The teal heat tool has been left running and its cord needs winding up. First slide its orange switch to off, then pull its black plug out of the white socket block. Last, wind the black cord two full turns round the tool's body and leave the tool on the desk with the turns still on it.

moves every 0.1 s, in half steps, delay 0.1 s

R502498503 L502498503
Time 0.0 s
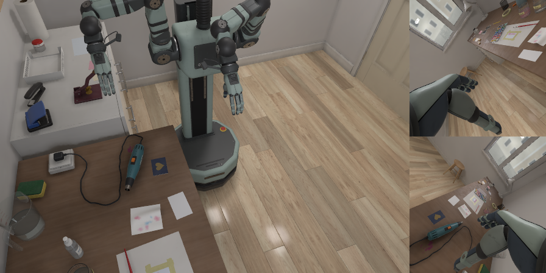C549 R414668463501600501531500405080t513490603i518589604m503590605r489590602e453612521 L523683451500600500470500595081t513510603i518411604m503411605r489410602e553624530

Rt500499500i500502500
Rt500493497i500508496m500505498r500502499
Rt500486492i500515491m500512493r500508496
Rt499482488i500519487m500517489r500515490
Rt500485488i500516487m500516488r500516489
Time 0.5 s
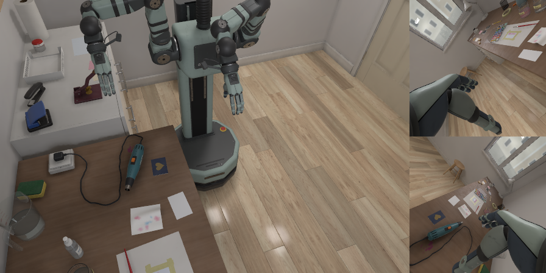C549 R414668463501600501531501405080t512478597i518601599m503600600r489597598e453612521 L523682451500600500469500595081t513510603i518411604m503411605r489410602e553624530

Rm500511491
Rr500508493
hold
Ri500501500
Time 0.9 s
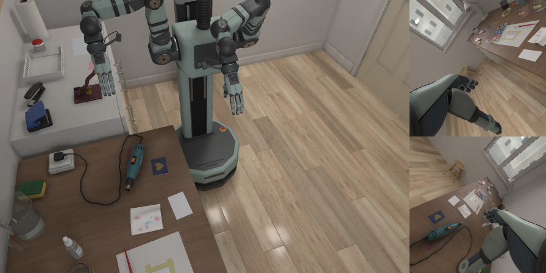C549 R414668463501600501531500405080t513469589i518609590m503610591r489609589e453612521 L523682451500600500469500595081t513510603i518411604m503411605r489410602e553624530

R503508501498502501500
R506522494497506499500e511502495
R515548483494512499500
R523576473492518498500
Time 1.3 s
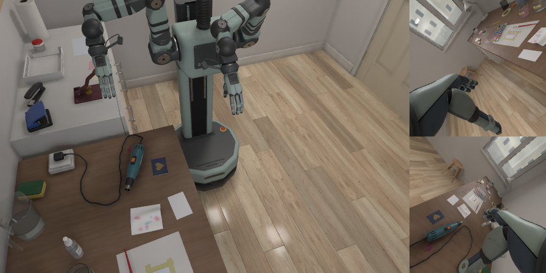C549 R414671461501600499528499404080t513469589i518610590m503611591r489611587e454612520 L523682451500600500470500595081t513510603i518411604m503411605r489410602e553624530

R527598468490524499500
R529604467488526500500
R529608467488526500500
R529608467490526499500
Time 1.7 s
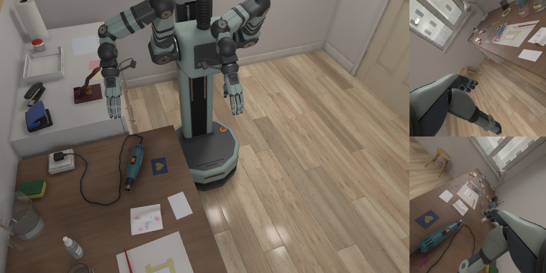C549 R420692454501600492511492401080t513469589i518610590m503611591r489611587e463616511 L523683451500600500470500595081t513510603i518411604m503411605r489410602e553624530

R525608469490524499500
R523604473490518499500
R520602475493514500500
R517598479496510501500
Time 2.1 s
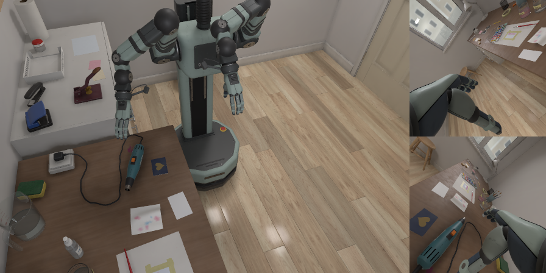C549 R425717447499599486495486401080t513469589i518610590m503611591r489611587e467628495 L523682451500600500470500595081t513510603i518411604m503411605r489410602e553624531

R515582483
R511558491
R505532497
hold
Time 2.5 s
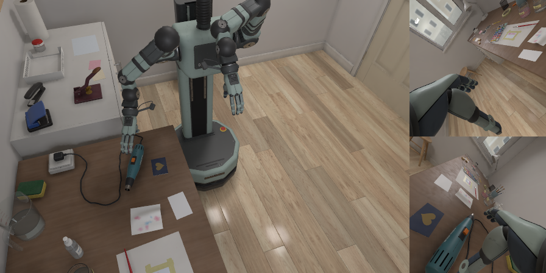C549 R427730444498599485493485401080t513469589i518610590m503611591r489611587e467636487 L523683451500600500470500595081t513510603i518411604m503411605r489410602e553624531

hold
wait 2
R501498502 L501500502
hold
R502496503
